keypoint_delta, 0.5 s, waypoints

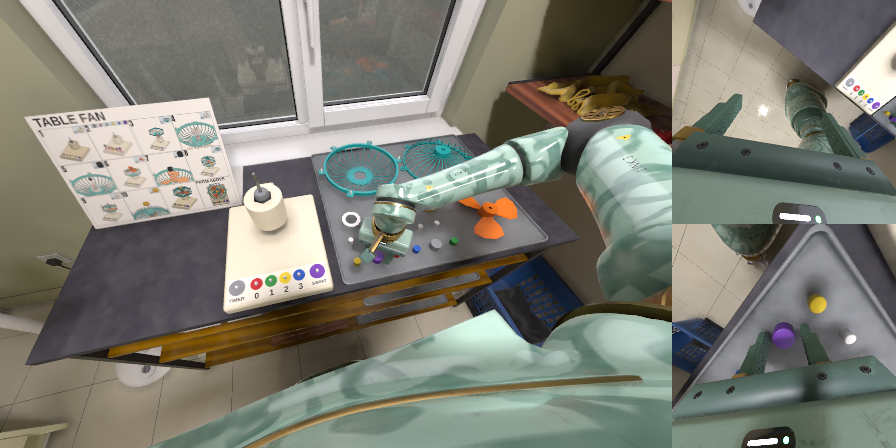R 110 530 271, 0 100 0, -93 0 37, 44. L -467 166 12, 1 100 0, 82 0 57, 110. Base. Head -18 55. Camera 554, 0 82 58, 100 0 0

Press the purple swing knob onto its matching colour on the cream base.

R500501500459500516541501484 B500500500
